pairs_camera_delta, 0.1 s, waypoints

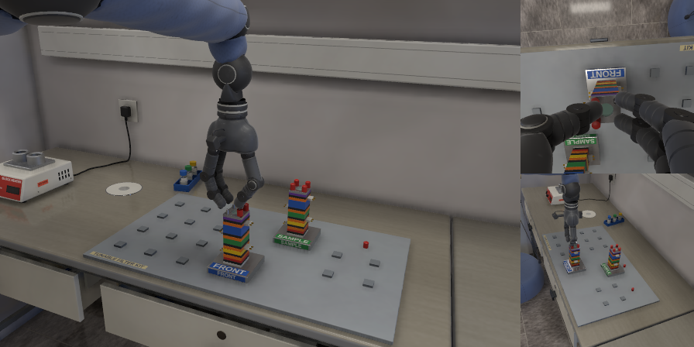R -59 53 910, -2 94 34, -87 -19 46, 14, tips 0 -17 174, 15 19 178, -15 20 178. Base. Camera 552, 2 -94 -34

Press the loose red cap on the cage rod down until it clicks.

position x=-2 y=+7 z=+3 rotation rx=+0.5 ry=-0.5 rz=+1.0 grip=+9 thumb thumb_x=+0 thumb_y=-9 thumb_z=+5 index index_x=+0 index_y=+1 index_z=+0 middle middle_x=+0 middle_y=+1 middle_z=+1 | base forward=+0 left=+0 turn_left=+0.0
